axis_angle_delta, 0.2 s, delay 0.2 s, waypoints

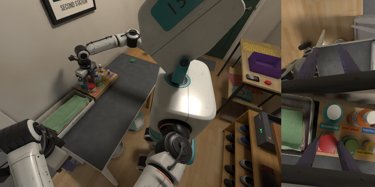R 590 -132 91, 9 -2 -100, -22 -97 0, 51. L 413 343 180, 0 0 -100, 97 -23 1, 52. Base. Camera 137 394 728, 12 -65 -75, -97 -24 5

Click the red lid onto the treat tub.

right position: 0.0 0.0 -0.2; rotation: -0.43 -0.58 -0.69 0.3; gripper: 4.1
left position: 0.0 0.0 -0.1
base: 0.0 0.0 0.0
